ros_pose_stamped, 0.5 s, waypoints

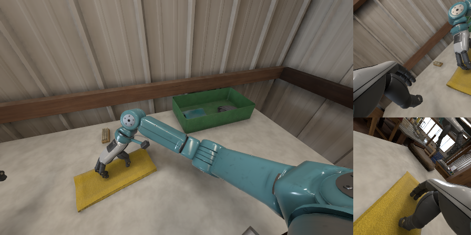R 537 -5 27, 0 3 -100, 0 100 3, 63, tips 15 8 124, 21 86 125, 4 86 126. L 522 243 176, 38 -14 -91, -86 31 -41, 37, tips 15 -21 124, 21 -73 125, 4 -73 125. Base. Head -32 38. Camera 169 -46 508, 67 -42 -62, -53 -85 0
right_pose: {position: {x: 0.5366, y: -0.0053, z: 0.0274}, orientation: {x: 0.001, y: -1.000, z: -0.013, w: 0.001}}
right_gripper: {position: 0.0635}
right_thumb: {thumb_x: 0.0148, thumb_y: 0.0079, thumb_z: 0.1243}
right_index: {index_x: 0.0214, index_y: 0.0863, index_z: 0.1251}
right_middle: {middle_x: 0.0038, middle_y: 0.0864, middle_z: 0.1255}
left_pose: {position: {x: 0.5216, y: 0.2434, z: 0.1762}, orientation: {x: -0.562, y: 0.800, z: -0.173, w: 0.119}}
left_gripper: {position: 0.0373}
left_thumb: {thumb_x: 0.0146, thumb_y: -0.0205, thumb_z: 0.1241}
left_index: {index_x: 0.0210, index_y: -0.0729, index_z: 0.1253}
left_middle: {middle_x: 0.0037, middle_y: -0.0728, middle_z: 0.1252}
base: {forward: 0.0000, left: 0.0000, turn_left: 0.000}
head: {pan: -0.558, tilt: 0.664}

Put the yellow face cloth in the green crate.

right_pose: {position: {x: 0.5366, y: -0.0053, z: 0.0162}, orientation: {x: 0.001, y: -1.000, z: -0.013, w: 0.001}}
right_gripper: {position: 0.0639}
right_thumb: {thumb_x: 0.0149, thumb_y: 0.0075, thumb_z: 0.1243}
right_index: {index_x: 0.0214, index_y: 0.0865, index_z: 0.1251}
right_middle: {middle_x: 0.0039, middle_y: 0.0865, middle_z: 0.1256}
left_pose: {position: {x: 0.5216, y: 0.2434, z: 0.1762}, orientation: {x: -0.558, y: 0.803, z: -0.174, w: 0.118}}
left_gripper: {position: 0.0376}
left_thumb: {thumb_x: 0.0147, thumb_y: -0.0203, thumb_z: 0.1241}
left_index: {index_x: 0.0210, index_y: -0.0730, index_z: 0.1252}
left_middle: {middle_x: 0.0038, middle_y: -0.0729, middle_z: 0.1251}
base: {forward: 0.0001, left: 0.0004, turn_left: 0.000}
head: {pan: -0.556, tilt: 0.664}
